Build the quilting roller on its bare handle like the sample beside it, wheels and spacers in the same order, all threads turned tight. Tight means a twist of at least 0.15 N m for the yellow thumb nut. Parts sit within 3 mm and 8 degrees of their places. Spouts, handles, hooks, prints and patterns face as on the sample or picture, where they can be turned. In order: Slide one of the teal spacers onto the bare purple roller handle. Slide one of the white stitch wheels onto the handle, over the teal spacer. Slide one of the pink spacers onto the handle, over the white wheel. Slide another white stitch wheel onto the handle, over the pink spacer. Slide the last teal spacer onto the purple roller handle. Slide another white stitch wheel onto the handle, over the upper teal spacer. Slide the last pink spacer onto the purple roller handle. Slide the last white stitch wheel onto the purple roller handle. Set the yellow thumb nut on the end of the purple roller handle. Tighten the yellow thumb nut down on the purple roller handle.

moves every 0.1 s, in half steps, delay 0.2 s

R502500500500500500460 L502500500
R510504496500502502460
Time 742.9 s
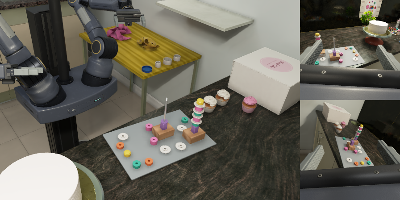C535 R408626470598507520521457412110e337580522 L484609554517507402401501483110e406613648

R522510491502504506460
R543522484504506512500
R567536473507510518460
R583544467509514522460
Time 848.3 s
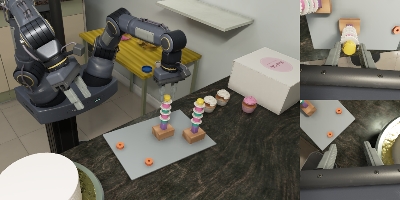C535 R456624423547588493485500401054e390574496 L523650470500600501410500456036e474598531

L500498504498502500500
L500498502498504500500
L498498502500508500500
L498500502500516500500
L500498502500542500494e500506496
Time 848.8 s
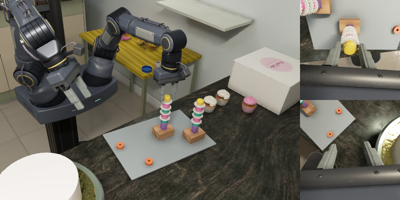C535 R456624423547588493485500401054e390574496 L523650470500600500410500457031e474598531

L500498504500570500500
L498498504500592500494
L500498504500602500500
L500500502500606500500
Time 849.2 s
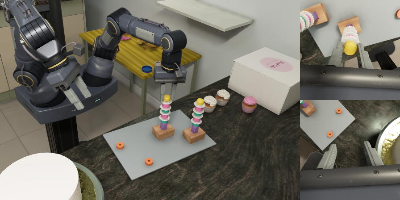C535 R456624423547588493485500401054e390574496 L523650470500600500400500495027e474598531

L498500502500606500500
L500500504498610500500
L500502504498608500500
L500502502500610500500
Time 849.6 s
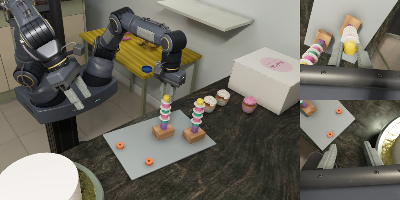C535 R456624423548588493485500401054e390574496 L523650470500600501427499568027e476597533

L500502502500608500500
L500502502500608500500
L500502502500610500500
L500502502500610500500
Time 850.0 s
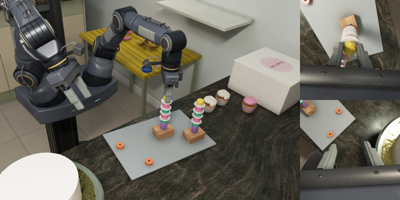C535 R456624423547588493485500401054e390574496 L523650470500600500500500600027e479597535

L500502502498606500500
L498502502500610500500
L498502502500610500500
L498502502500610500500
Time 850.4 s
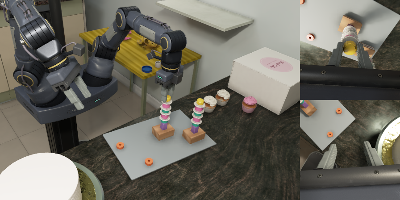C535 R456624423547588493485500401054e390574495 L524650470500600500573500569027e482596537

L498504502500610500500
L500504502500608502500
L500504502500608502500
L498502502500608500500
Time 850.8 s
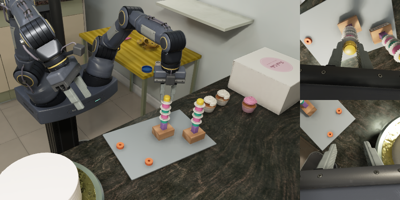C535 R456624423547588493485500401054e390574496 L523650470500600500600500493027e485596539

L498502502500610500500
L498502502500608500500e506504500
L498504502500606500500
L498504502500608500500
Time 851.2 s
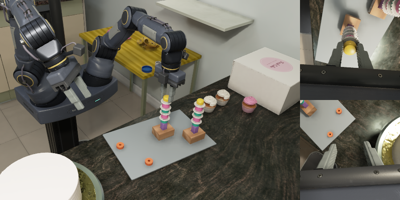C535 R457624423547588493485500401054e390574496 L524650470500600500563500423027e488597540

L498504502500610500500
L498504502500610500500
L498504502500610500500
L498504502500610500500
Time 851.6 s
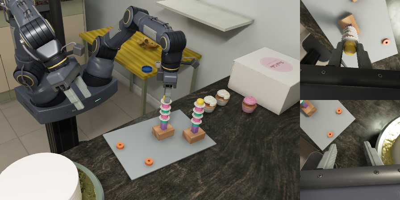C535 R456624423547588493485500401054e390574496 L523650470500600500488500401027e490598541

L498504502500602500500
L500504504500566500500
hold
hold
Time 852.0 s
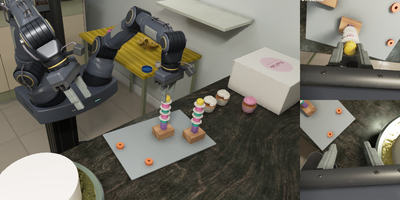C535 R456624423547588493485500401054e390574496 L523650470500600500423500436027e492599542

L498502502
hold
L498502502500498500510
L498502502500496500509
L498502504500488500500
L498502502500456500500
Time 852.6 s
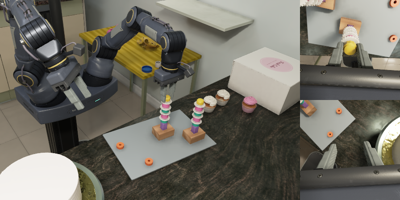C535 R456624423547588493485500401054e390574496 L524650470500600500420500440027e493599542

L498502502500422500500
L498498502500400500500
L498496504500396500500
L498498502500394500500
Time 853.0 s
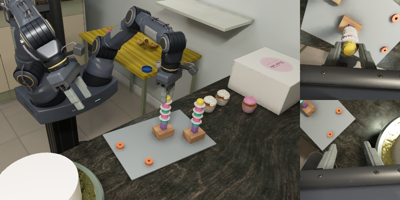C535 R457624423547588493485500401054e390574496 L523651470500600500451500413036e492599542

L498500502500392500500
L500500502500392500500
L500498504500392500500
L498498502500392500500
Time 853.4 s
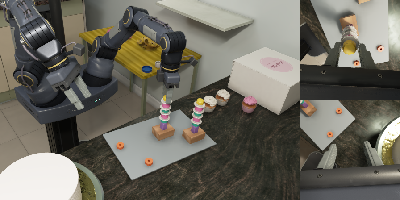C535 R456624423547588493485500401054e390574496 L523651470500600500530500404036e489598541

L498498502500390500500
L500500502500392500500
L500500502500390500500
L498498504500392500500
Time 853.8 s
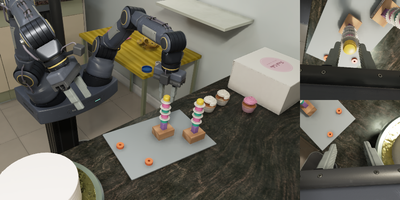C535 R456624423547588493485500401054e390574496 L524651470500600500590500456036e487597540

L498498504500392500500
L498498502500394500500e483502487
L500500502500390500500
L498498502500390500500
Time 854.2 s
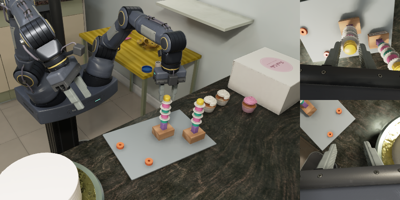C535 R456624423547588493485500401054e390574496 L523651470500600500594500535036e484596539

L498498504500394500500
L500500504500394500500
L500500502500390500500
L498498502500392500500
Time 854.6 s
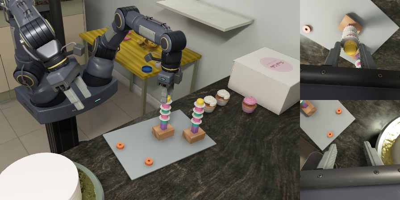C535 R456624423547588493485500401054e390574496 L524651470500600500538500592036e481596536

L498498502500390500500
L498498502500392500500
L500498502500392500500
L500500504500392500500
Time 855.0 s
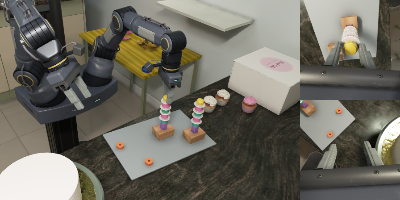C535 R456624423547588493485500401054e390574496 L523651470500600500468500595036e479597535

L500500504500390498500
L498498502500390498500
L498498502500392500500
L500498502500394500500e487510484
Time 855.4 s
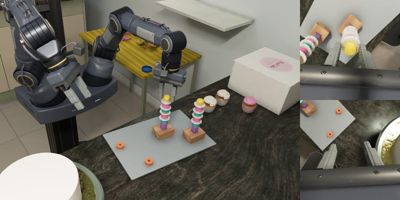C535 R456624423547588493485500401054e390574496 L524651470500600501405500532036e476597533

L500498502500400500500
L498498502500436498500
hold
hold
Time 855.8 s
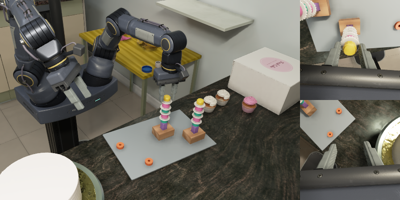C535 R456624423547588493485500401054e390574496 L524651470500600500409500459036e473598530

hold
L498500504498500500500
L498500504498506500494
L500498502500538500500
L500498502500574500500
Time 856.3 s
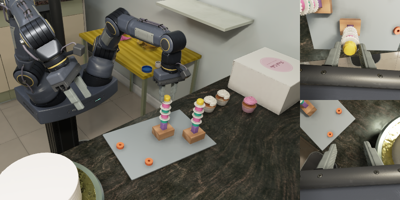C535 R456624423547588493485500401054e390574496 L523651470500600500411500455036e473598530

L500498502500590500500
L500498504500592500494
L498498502500594500500
L498500502500594500494
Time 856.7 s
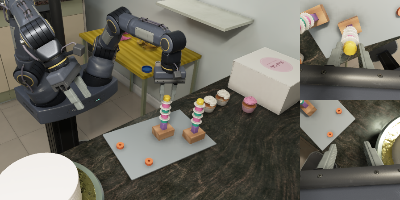C535 R456624423547588493485500401054e390574496 L523651470500600500400500499030e474597531

L498502504500594500500
L500504504500594502500
L500506502500596502500
L500506502502596500500
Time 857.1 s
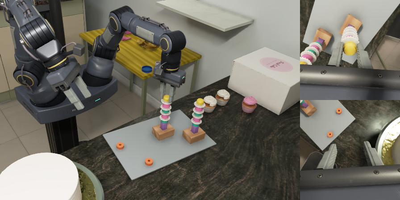C535 R456624423548588493485500401054e390574496 L523651470500600500423500564027e476596534

L500506502502594500500
L500498502500484500500
L498498502498446500504
hold
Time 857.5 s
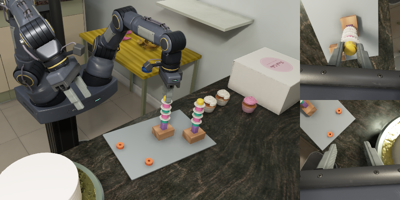C535 R456624423548588493485500401054e390574495 L523651470500600500483500598028e479596535

L498498502
hold
L500498502500500500490
L498502502500508500500
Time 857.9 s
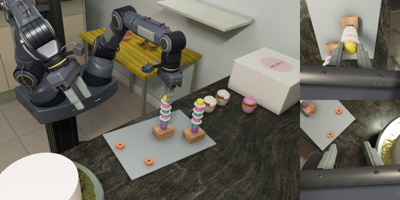C535 R456624423547588493485500401054e390574496 L523651470500600500461500592027e478596535

L498504502500514500500
L498508502500518500500
L500508502500518502500
L500506502500518502500
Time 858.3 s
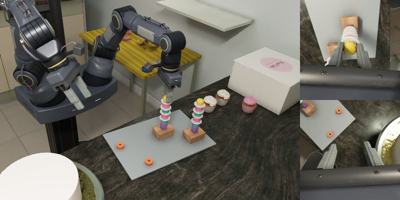C535 R456624423547588493485500401054e390574496 L523651470500600500466500594026e478596535

L500506502500520500500
L498506502500522500500
L498498502500494500500
hold
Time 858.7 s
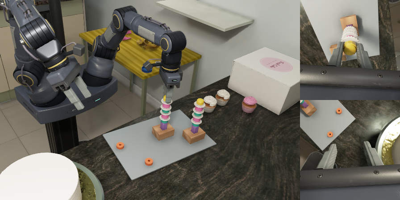C535 R456624423548588493485500401054e390574495 L523651470500600500479500598027e479596535

hold
hold
hold
L500498502500500500517
hold
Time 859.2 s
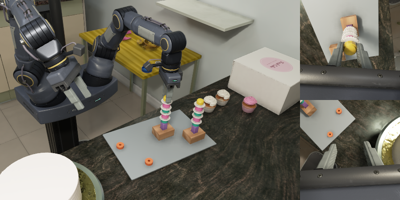C535 R456624423547588493485500401054e390574496 L523651470500600500475500597027e479596535

hold
hold
hold
hold
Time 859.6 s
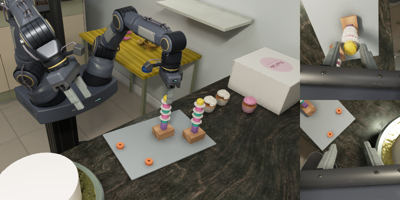C535 R456624423547588493485500401054e390574496 L524651470500600500475500597044e479596535

hold
L498498504
L498492504498500500500
L498482504496500498500
L492470512492500494500
L483460527488500492500
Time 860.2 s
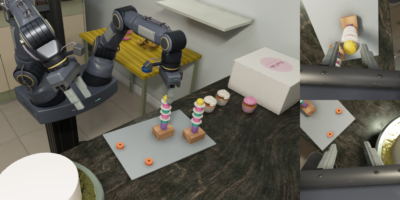C535 R456624423547588493485500401054e390574496 L524650470500600499475501597044e479596535

L472456547484500491500
L462458565479500487500
L457462574479500487500
L459466570482500489500
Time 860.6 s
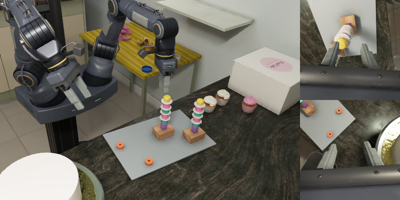C535 R456624423547588493486500401054e390574496 L519642477507599489475512596044e473585546

L468474555486500491500
L479482537492500494500
L487488523496500498500
hold
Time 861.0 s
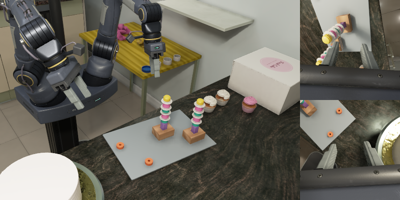C535 R456624423547588493486500401054e390574495 L511635490515596476477527594044e465573571

L496498504
L496500502500500500500
L498498502
hold
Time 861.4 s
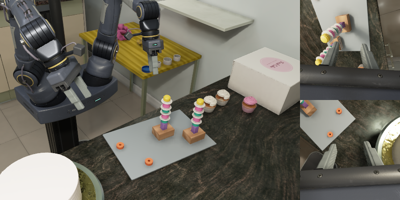C535 R457624423547588493485500401054e390574495 L510634492515596475477528593044e465572576

hold
hold
hold
hold
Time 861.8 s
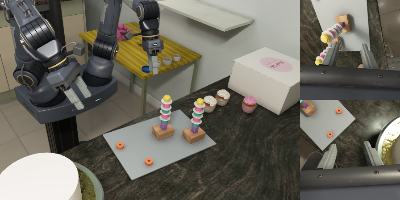C535 R457624423547588493485500401054e390574495 L510634492515596475477528593044e465572576

hold
hold
hold
hold
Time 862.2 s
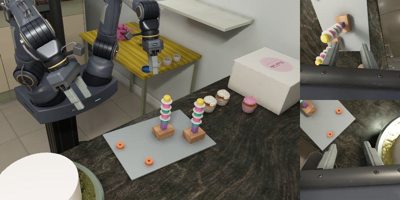C535 R457624423547588493485500401054e390574495 L510634492515596475477528593044e465572576

done
